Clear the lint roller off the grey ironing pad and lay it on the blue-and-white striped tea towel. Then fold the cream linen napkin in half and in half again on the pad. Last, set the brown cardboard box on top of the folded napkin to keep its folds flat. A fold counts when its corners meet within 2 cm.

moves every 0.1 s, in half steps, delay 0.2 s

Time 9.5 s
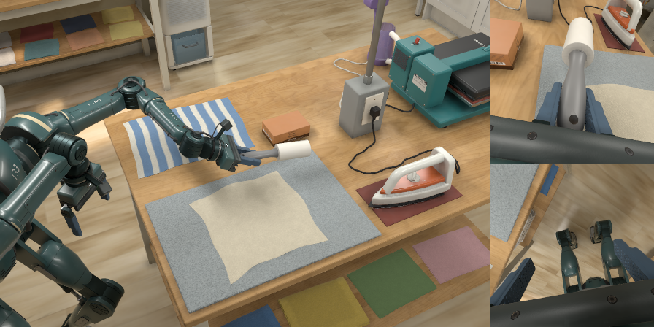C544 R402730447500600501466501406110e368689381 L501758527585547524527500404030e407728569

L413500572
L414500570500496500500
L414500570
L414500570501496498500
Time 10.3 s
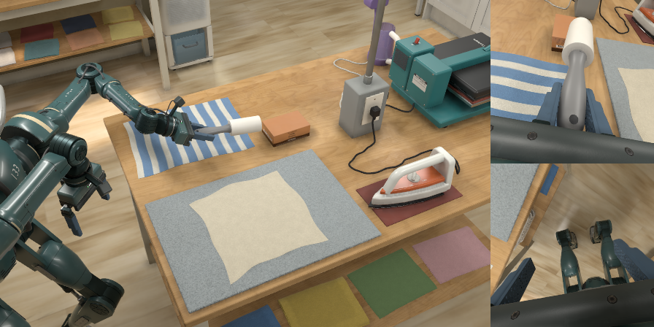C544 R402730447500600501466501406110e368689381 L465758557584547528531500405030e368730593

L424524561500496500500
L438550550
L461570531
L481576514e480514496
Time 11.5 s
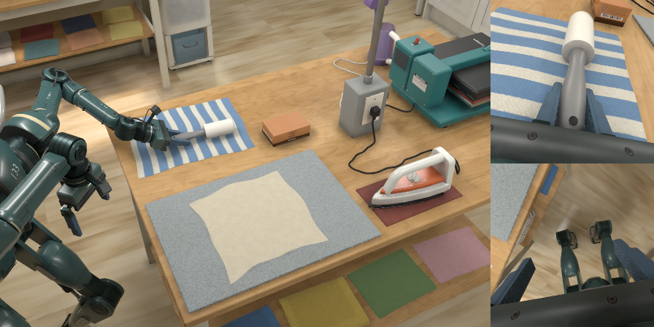C544 R402730447500600501466501406110e368688381 L445779573583547530534500406030e336735594

L502502501500500500500
hold
hold
hold
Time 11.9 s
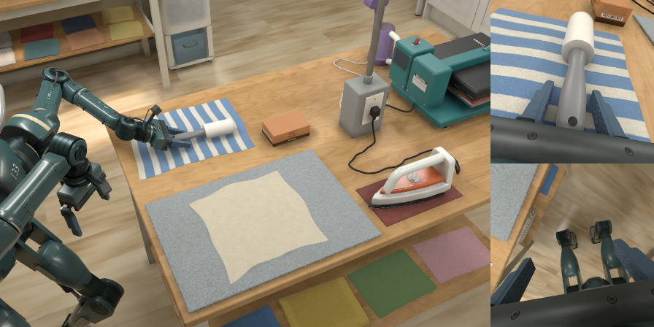C544 R402730447500600501466501406110e368688381 L445779574583547530534500406055e337735594

hold
hold
L498500499
L496482498
L494456498e488492497
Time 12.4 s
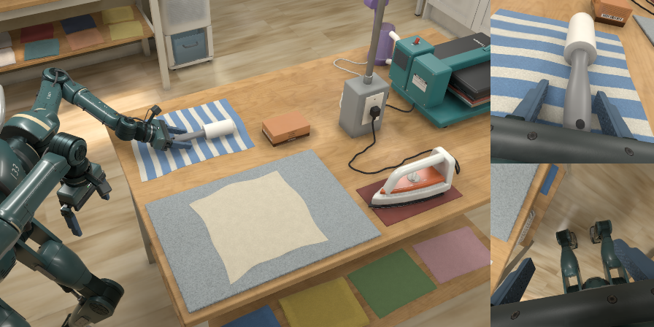C544 R402730447500600501466501406110e368688381 L445779574583547530534500406064e337735594

L493432497e479488498
L491420496e477490497
L490420498
L492426499
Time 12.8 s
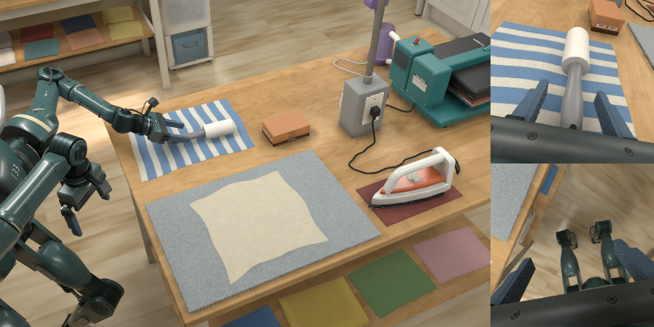C544 R402730447500600501466501406110e368689381 L443769573583547530534500406065e334734594

L494450498
L498480499
hold
hold
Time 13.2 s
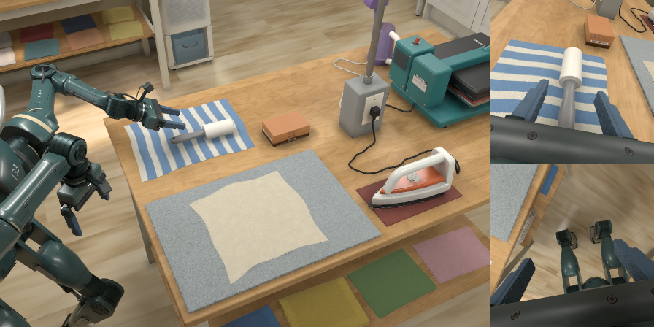C544 R402730447500600501466501406110e368689381 L441757572583547530534500406065e331731593

hold
R499500502502500501500
R499502508506500502500
R499502517511502505500e501504498
R499504528518504508500e502504496
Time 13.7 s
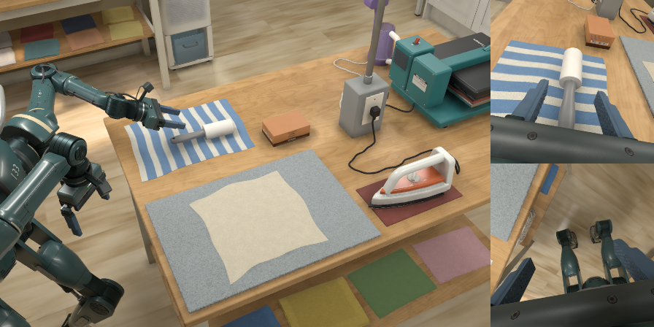C544 R402730448500600502466501406110e368689381 L442757572583547530534500406065e331731593

R498502540528506512500e504508495
R498498551535508515500e506514492
R498492560542512518500e506518492
R503482569550516521500e507520490
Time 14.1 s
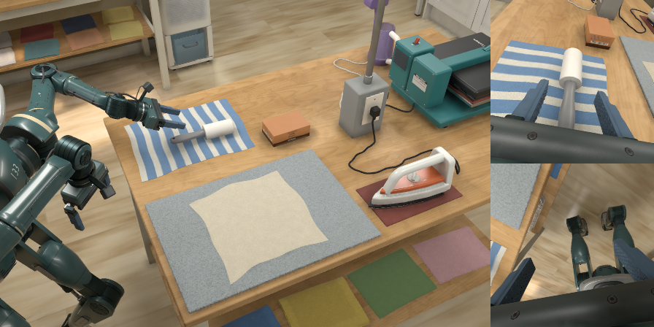C544 R401731455493598518462514408110e369690381 L442757572583547530534500406065e331730593

R510472574555522523500e507522488
R523458575561528526500e507524488
R535444571566532528500e508528486
R553430564569538531500e508530486
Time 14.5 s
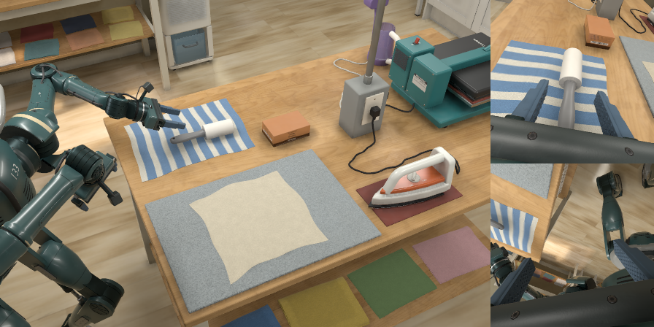C544 R403726469483583553447538424110e370694379 L442757572583547530534500406065e331730593

R574420551570546534500e508532486
R598414531571554539500e508534486
R621416506571560543500e508534486
R645426477569564547500e508538486
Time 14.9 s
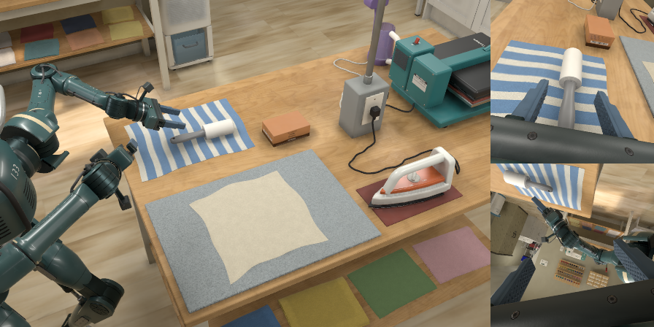C544 R415710482490543590419549468110e372700377 L442757572583547530534500406065e331731593

R662442447568570550500e508542486
R670468416564574553500e506542485
R670498390560576558500e503540484
R650522392554568562500e505532493
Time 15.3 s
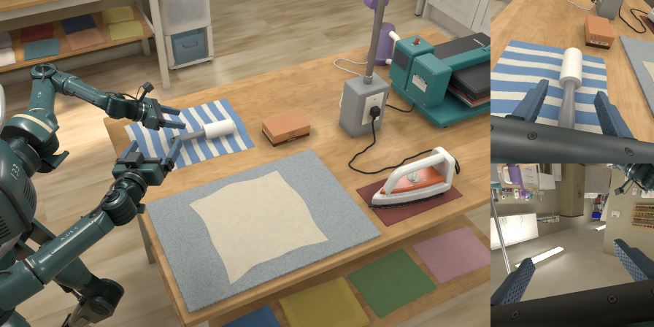C544 R446696475530498595406517530110e374707374 L442757572583547530534500406065e331730593

R621540408551558565500e507524503
R596558421548552566500e509516508
R580578425545548567500e509516508
R562596431540544569500e511514511
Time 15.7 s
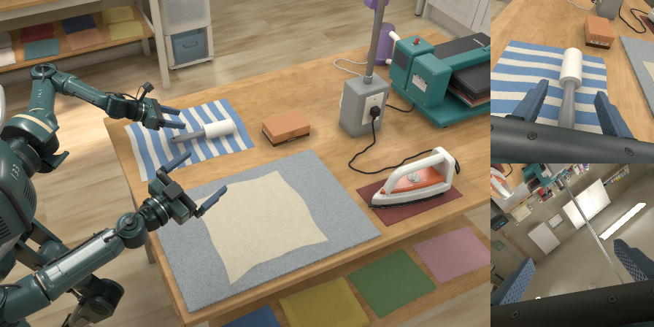C544 R478703452576492564441452565110e375714373 L442757572583547530534500406065e331731593

R544610438534540569500e511516511
R524612447530538567500e509512510
R507612457527534564500e509510510
R494608469524528560500e509510510
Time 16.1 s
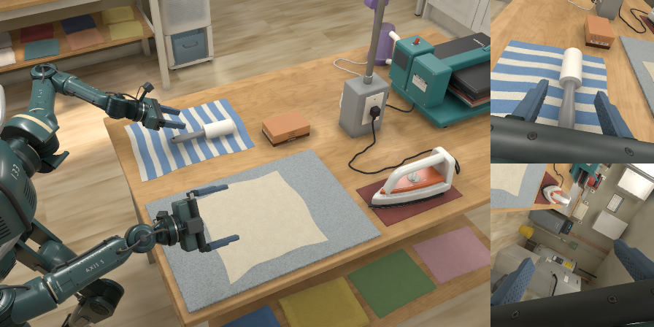C544 R488722440589517542486421560110e377717375 L442757572583547530534500406065e331731593

R483600478522524557500
R474588485519520552500
R469578491515516546500
R470566494511512540500e504504506
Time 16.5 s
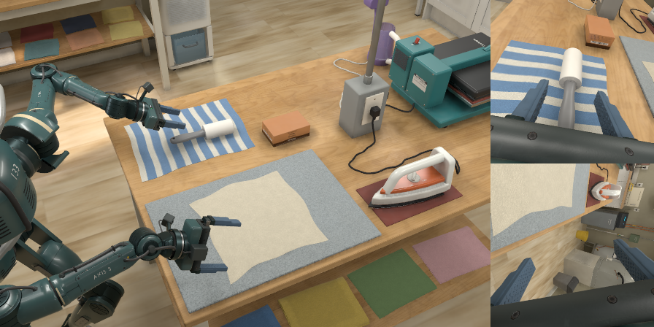C544 R486747433580551531538417541110e378720376 L442757572583547530534500406065e331730593

R472550499509510534500e503498508
R476536501506508526500e500500504
R481526503506504518500e501500503
R491514501504502510500e503502503
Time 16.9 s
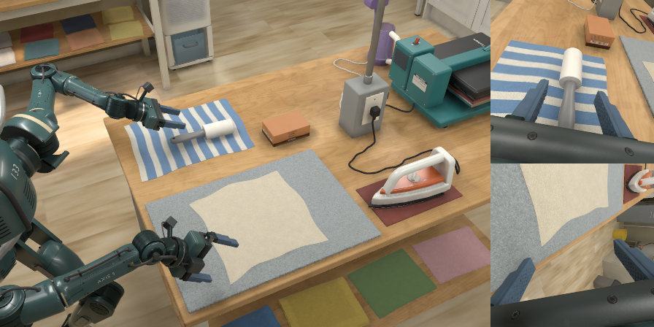C544 R480758433568567529559426532110e379721377 L442757572583547530534500406065e331731593

R496504498
hold
R500500500
hold
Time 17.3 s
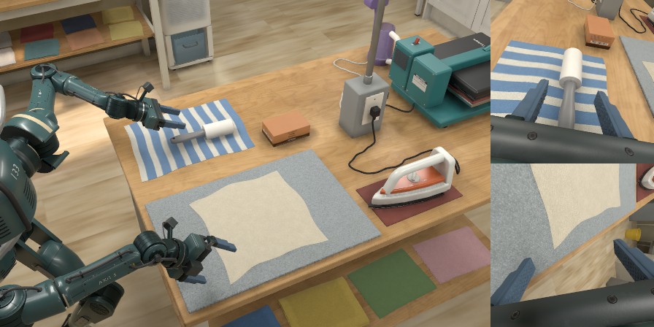C544 R478760433564571530564429529110e379721378 L442757572583547530534500406065e331731593

R500500500500500500460 L501500498498498499460
R500500500500500500460 L507500483492492499460
R500500500500500500460 L513500464481484499460
R502500501500500500460 L519500449473476497460e585514510
R500500500500500500460 L520498441470472498460e604512507
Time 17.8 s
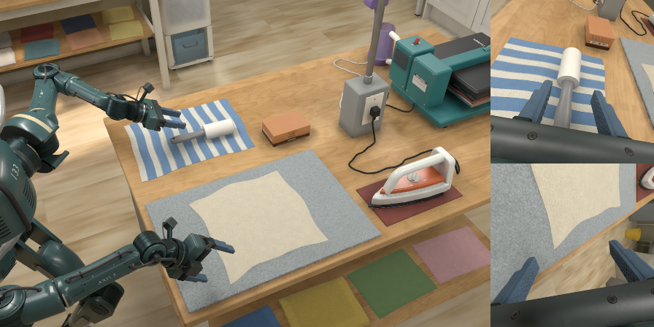C544 R478760433564571530564429529089e379721378 L443757569582548532539493408046e336731594

R500500500500500500460 L522500438468470498463
R500500500500500500460 L523500436466470499500
R500500500500500500460 L522500438466470499500
R500500500500500500460 L522500438467468497500
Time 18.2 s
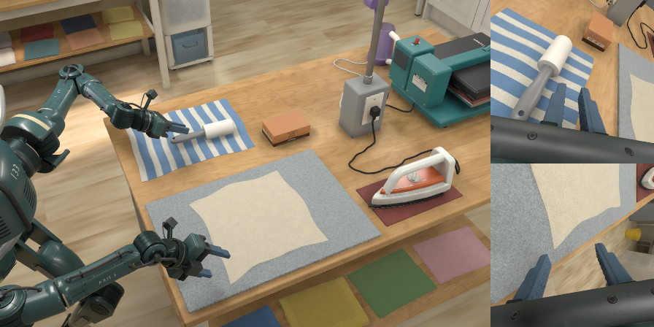C544 R478760433564571530564429529058e379721378 L447757558576554536555475420014e353733595

R500500500500500500460 L524500438467468497500
R500500500500500500465 L525502437467470497500
R500500500 L523504436467470497500
L523506436467470497500
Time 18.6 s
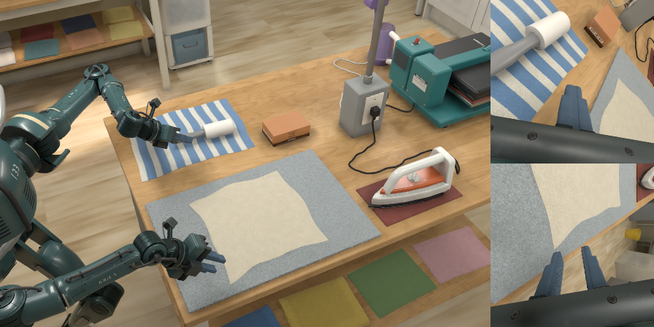C544 R478760433564571530564429529017e379721378 L452757543568563538571455446000e380729589

L524510432467470497500
L527514427467470497500
L526518424467470497500e567484444
R502502501 L526520424467470497500e561488443
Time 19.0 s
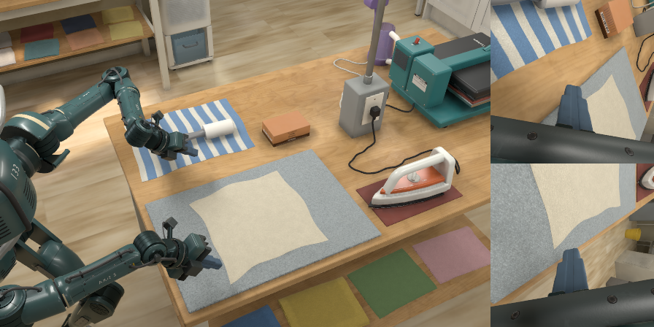C544 R478760433564571530564429529000e379721378 L457758530562569536578445472000e393727581

R516510513 L528520425465470496500
R532524527501500498500 L528522425465470496500
R545536538502500496500 L524522432466470499500
R550538541 L521522440467470497500
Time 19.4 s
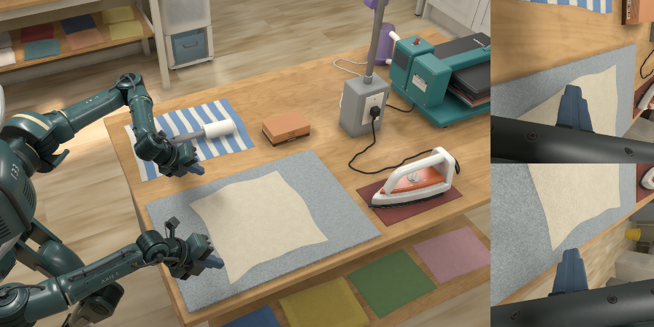C544 R482763436564570530564429529000e381723382 L463763512556577531579439508000e409725566

R546540539500500496500 L518530447473476497500
R540542534500500496500 L517540455484486497500
R526542522 L511548470492494499500
R512540512 L503554488
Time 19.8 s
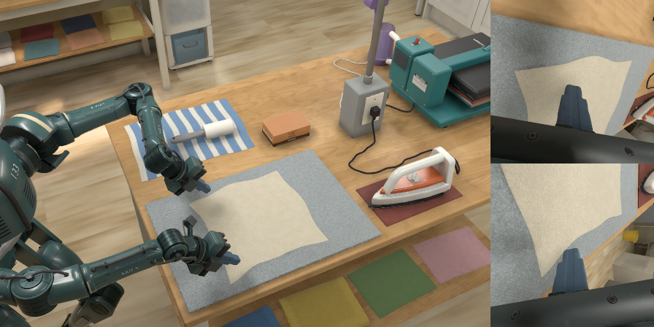C544 R490770443566569530562428529000e385729394 L467768502552582525575442532000e414727560

R505534504 L501548498
R502526501 L500536500
R500514500 L500518500
hold
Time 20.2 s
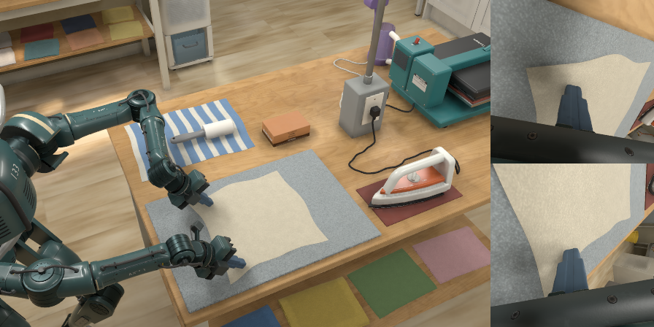C544 R493778445566568530562427529000e386735403 L468778499552582524574443534000e416731557

L500512500
hold
R499506497 L496512498
R485506489 L484512491e502498494
R467506480 L465510481e505494493
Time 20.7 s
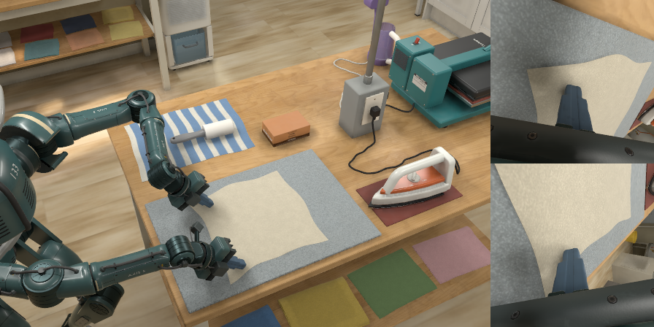C544 R493779445567568531561426529000e386736403 L468778499553581524573442535000e416732557

R451508466e481480407 L448510469
R442508462 L439510465
R437508460 L438510463
R436508462 L436510462
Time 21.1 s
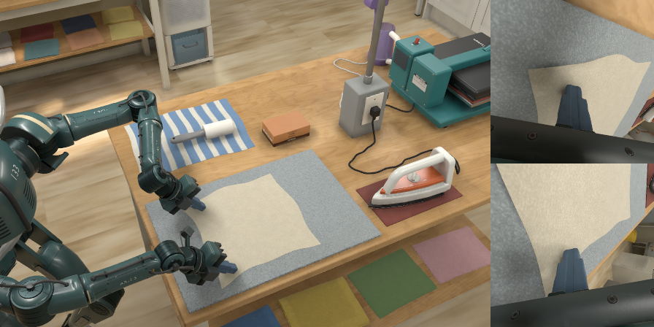C544 R484778440567567531561426529000e383732386 L459778494553581524573441534000e417731554

R437508460 L436508462
R437508460 L436508462
R437508460 L438508463e516492461
R439508464500500504500 L439508465498500504500e517476459
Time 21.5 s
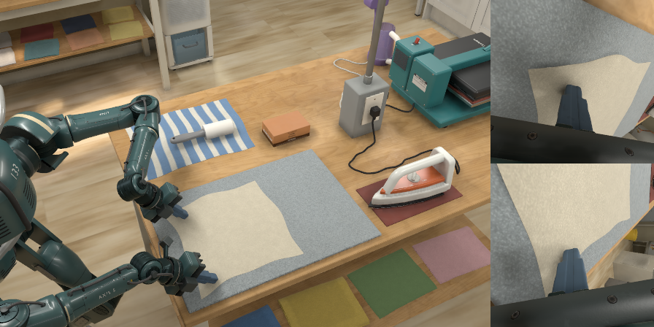C544 R473778433567567531561426529000e378729374 L449778487553581524573441534000e419732550

R447508467 L443506470e513468460
R452508471 L451506473e511470459
R461508475 L462506477e507472462
R469506480e478492475 L468504482e505472472
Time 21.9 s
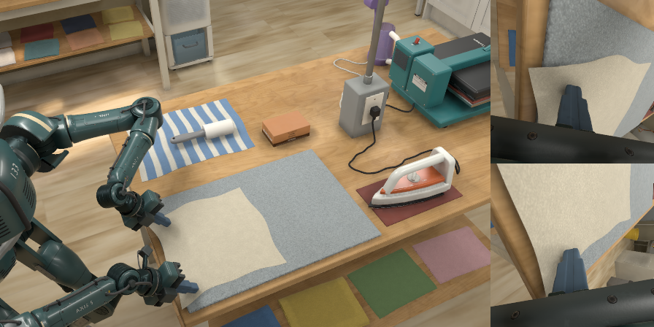C544 R462778426567567531561426528000e370727362 L437778480553581524573441535000e422728541

R481492488e487482486 L481490490e501464483
R490476493 L491472496e495452491
R498474499 L497474501e495466502
R500486500 L499488502e497484503
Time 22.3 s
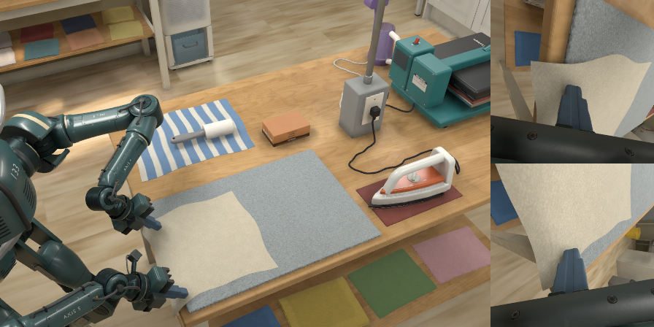C544 R456777423566568531562427528000e365726357 L432777477553582524574442534000e424721535

L502498501
hold
R498500499500500500540 L498498499500500500540
R494494493505496498540 L490494498503500493540e501482483
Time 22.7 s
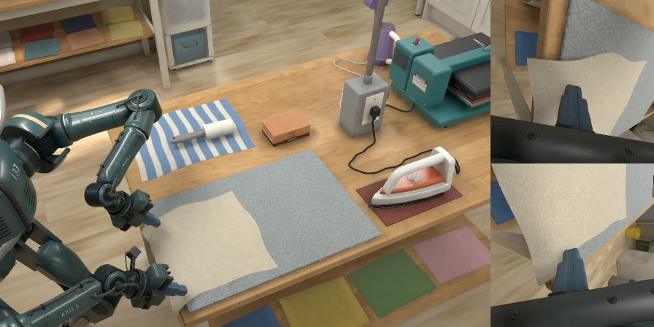C544 R456774423566568531562427529000e365724357 L432774477552582524574443535000e423716535

R487488484510490498540 L479486498509500484540e500464459
R480484476513486499540 L468480498513500475540e500452439
R476482475518482499540 L462480497514500471540e497452420
R474486474519484495540 L460486496514500471540e490456405
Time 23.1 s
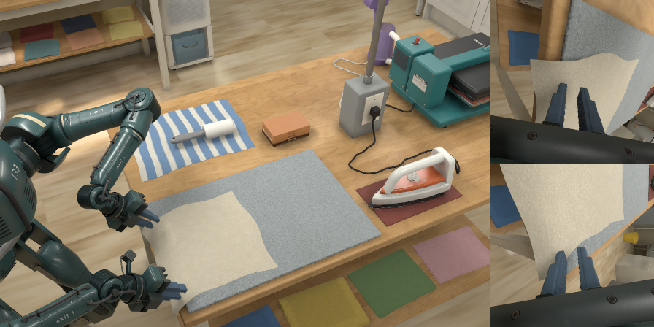C544 R454772420565566539560425528025e360724352 L428772477560575528568433531025e423710528

R472496473517486490535 L460494492515500469535e488462395
R468514478515490480500 L462512488513500469500e479476376
R465532481514496473500 L462530486512500471500e466492360
R471552488514500473500 L472550488514498473500e464508365
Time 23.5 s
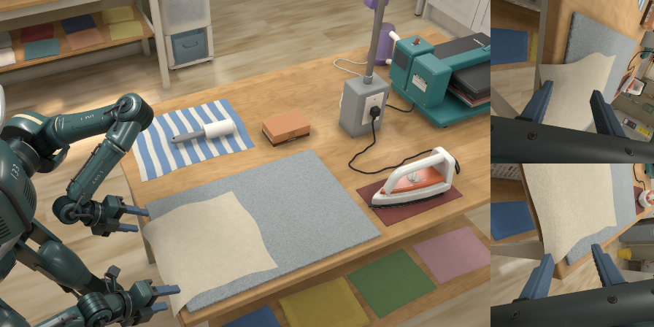C544 R449771415564557552553419525057e353728347 L421770476574558534553419524057e421703512

R484564496512500477500 L487564495512498477500e460522379
R510560507507500483500 L510558507506500485500e466516421
R531542513504500491500e525534519 L532540516504500491500e480500461
R539520521e533526525 L540520519e494490498
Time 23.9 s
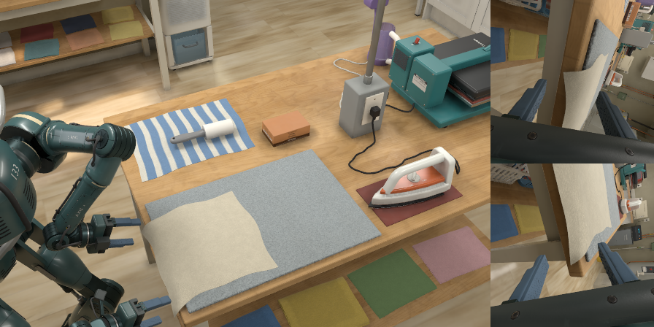C544 R444782413572540556537409517069e344739342 L416781474583540539536408517069e414704484

R536508517501500498500 L537508516e505488515
R522502509 L523502512
R510498502
L500500500
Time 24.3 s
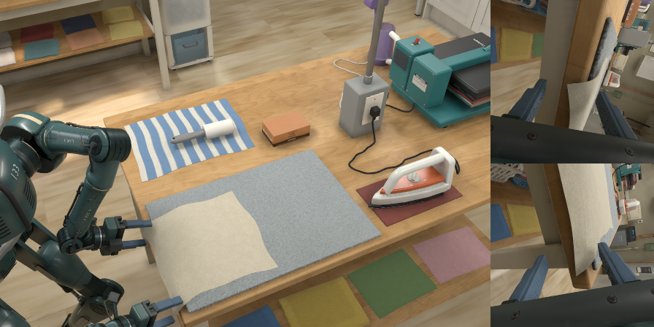C544 R451786417574537557534407516069e350745346 L424785477584537539534407516069e412703481

hold
R500498500500500500460 L500498500500500500460
R500484500500500500460e495498496 L500484500500500500460
R500466500500500500460e493500495 L500466500500500500460
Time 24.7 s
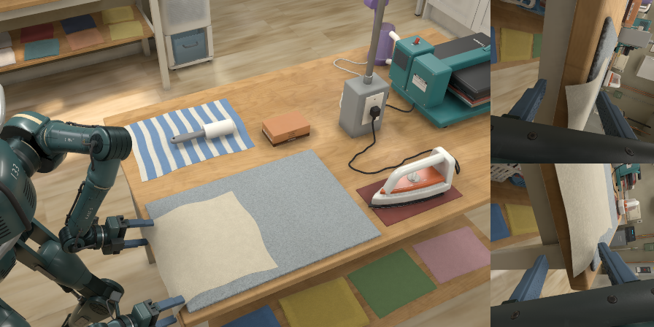C544 R452786417574536557534407516068e351745347 L424785478584538539534407516068e412703482

R500458500500500500460e493496495 L500456500500500500460
R500460500500500500460 L500460500500500500460
R501474498500500500460 L500474500500500500460
R500490500 L500490500
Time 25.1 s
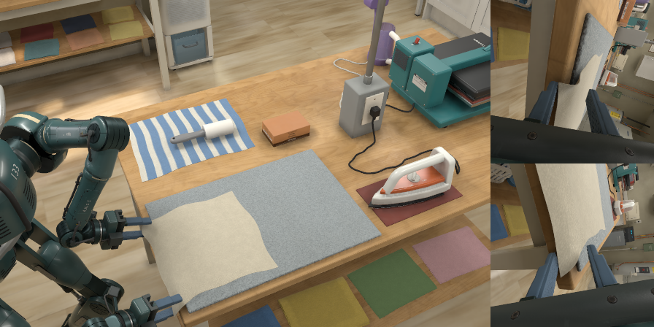C544 R452778417574536557534407516032e350744346 L424777478584538539534407516032e411696486

hold
hold
hold
hold
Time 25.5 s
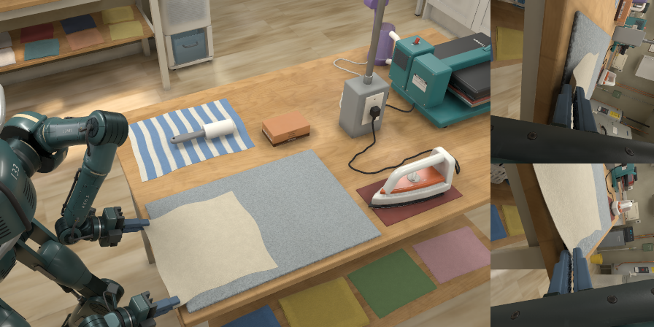C544 R452777417574536557534407516002e349743346 L424776478584538539534407516002e411695486

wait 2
R504480502495500511500 L504480502495500511500
R510458502491500522500 L507458503488500523500
R513436505486500529500 L509440508484500532500
R513434505484500532500 L511436509483500536500
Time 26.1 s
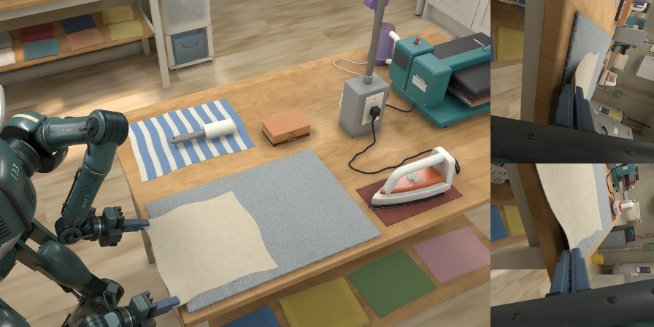C544 R453774417572541556538409517002e352739346 L425773478582543538539410518002e411689495

R514434504483500534500 L515436506482500538500
R512436507483502534500 L518436508482502538500
R512426507488510529500e539426541 L535426515485510535500
R514416508491518522500e530420541 L552416522488518529500
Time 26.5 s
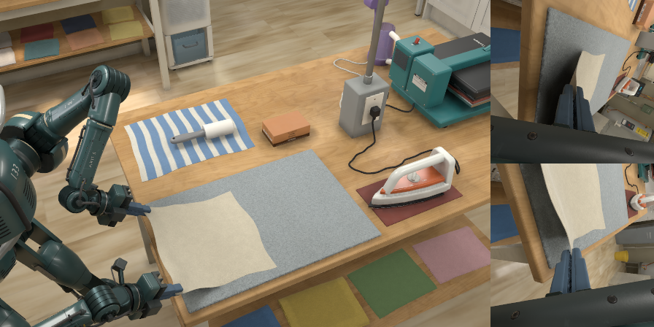C544 R455762418561560552556421526002e358729350 L427762479569564532558423527002e409681517

R514414508493526517500 L566414528492524525500
R512416507496530516500 L577416528494530519500
R508420506496534514500 L586420528498534514500
R504422506497536512500 L589422525500538511500
